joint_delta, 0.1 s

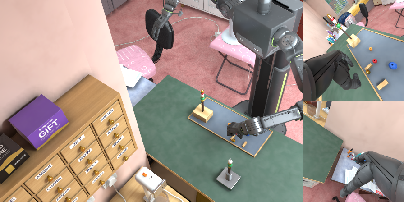R joints -1 108 13 121 89 -61 39, 456 -350 316, 0 0 -100, 100 0 0, 81, tips 13 -10 103, 18 89 104, 3 90 105, -11 90 102, -24 88 86. L joints 52 65 -58 89 107 -68 -65, 493 310 93, 0 1 -100, -22 98 1, 13, tips 14 -21 90, 14 -57 92, 6 -37 62, -8 -34 55, -18 -33 50. Torso joints 769. Base. Camera 1162 920 1433, -26 -60 -76, -83 53 -14

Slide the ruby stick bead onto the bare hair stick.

L454491485543503501423499t500500500i500500500m500500500r500500499l500500500 B500500500
